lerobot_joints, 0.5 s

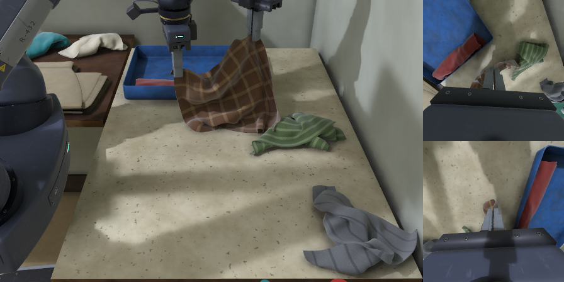R joints -49 63 0 64 -14 69 50, 424 203 148, 0 0 -100, -10 99 0, 3. L joints 6 46 17 56 -32 82 -128, 609 250 208, 0 0 -100, 66 -75 0, 3. Torso joints 490. Base. Camera 398 -712 611, 9 80 -59, 99 -11 0
{"right_j1.pos": -49.0, "right_j2.pos": 63.0, "right_j3.pos": 0.2, "right_j4.pos": 63.8, "right_j5.pos": -14.3, "right_j6.pos": 68.9, "right_j7.pos": 50.3, "right_grip.pos": 2, "left_j1.pos": 6.2, "left_j2.pos": 46.0, "left_j3.pos": 16.5, "left_j4.pos": 56.0, "left_j5.pos": -32.2, "left_j6.pos": 82.4, "left_j7.pos": -128.0, "left_grip.pos": 2, "t1.pos": 489.8, "forward.pos": 0.0, "left.pos": 0.0, "turn_left.pos": 0.0}

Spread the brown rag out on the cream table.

{"right_j1.pos": -47.9, "right_j2.pos": 53.4, "right_j3.pos": 3.5, "right_j4.pos": 71.2, "right_j5.pos": -16.3, "right_j6.pos": 71.6, "right_j7.pos": 38.4, "right_grip.pos": 3, "left_j1.pos": 5.8, "left_j2.pos": 39.9, "left_j3.pos": 16.9, "left_j4.pos": 61.3, "left_j5.pos": -30.9, "left_j6.pos": 83.6, "left_j7.pos": -124.9, "left_grip.pos": 3, "t1.pos": 489.8, "forward.pos": 0.0, "left.pos": 0.0, "turn_left.pos": 0.0}
